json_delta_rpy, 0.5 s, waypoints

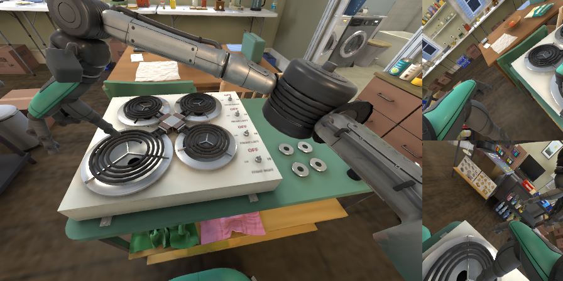R 451 199 950, 0 -3 -100, -17 99 -3, 96, tips 15 -12 123, 24 103 125, 7 106 126, -10 40 68, -21 38 66. L 517 380 1024, 0 0 -100, -100 0 0, 96, tips 15 12 123, 21 -106 124, 4 -106 125, -13 -107 122, -28 -104 102. Base. Head -10 33. Camera 193 -15 1192, 67 -14 -73, -17 -98 4

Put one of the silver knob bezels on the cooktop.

{"right": {"position": {"x": -1.5, "y": -13.7, "z": -1.1}, "rotation": {"roll": 0.3, "pitch": 0.5, "yaw": 0.0}, "grip": 0.88, "thumb": {"thumb_x": 0.0, "thumb_y": 10.0, "thumb_z": 1.0}, "index": {"index_x": 0.1, "index_y": -11.8, "index_z": 0.1}, "middle": {"middle_x": 0.1, "middle_y": -9.3, "middle_z": -0.1}, "ring": {"ring_x": 0.0, "ring_y": -0.1, "ring_z": -1.6}, "little": {"little_x": 0.0, "little_y": 0.9, "little_z": -6.1}}, "left": {"position": {"x": -0.2, "y": 0.1, "z": 0.4}, "rotation": {"roll": 0.0, "pitch": -0.2, "yaw": 0.1}}}
